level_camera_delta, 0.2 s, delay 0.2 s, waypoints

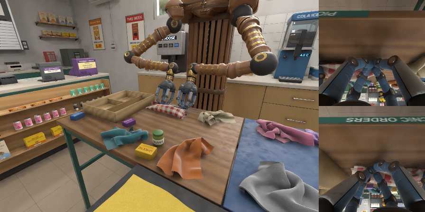R 16 359 1000, -30 85 -44, 25 -38 -89, 3, tips 0 -3 181, 20 0 179, 0 20 179, -19 0 179. L 157 359 905, -29 85 -44, 92 37 10, 5, tips 0 13 176, 7 1 172, 2 -11 175, -12 -1 175. Base. Camera 391, -1 36 93, 100 2 0

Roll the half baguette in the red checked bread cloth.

R500500500501500500502t500493499i499500498m500500498r501500498 L500500500500500500495t500499498i502499500m498503497r503501497 B500500500
